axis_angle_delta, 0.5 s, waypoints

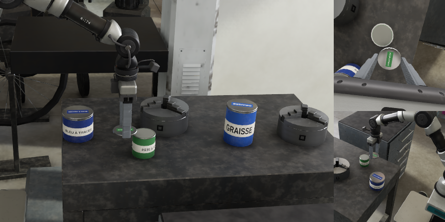R 593 -29 114, 0 0 -100, 0 -100 0, 71. Camera 417 -1531 900, 18 88 -43, 98 -17 6

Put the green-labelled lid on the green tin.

position: 5.1 2.6 -0.3; gripper: 6.1
